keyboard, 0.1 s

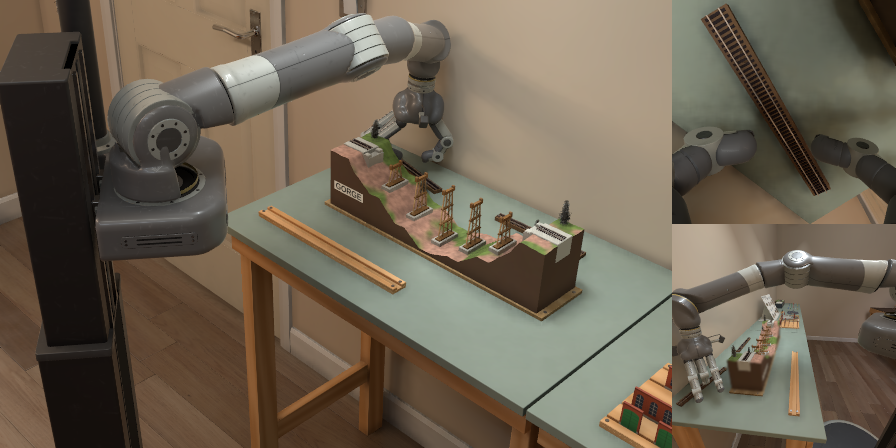R 177 1012 1928, -7 100 0, -100 -7 1, 41, tips 0 -33 157, 30 125 156, 0 31 160, -30 125 157. Base. Camera 1048, 0 52 85, 100 -1 0

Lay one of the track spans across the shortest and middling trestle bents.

> f5
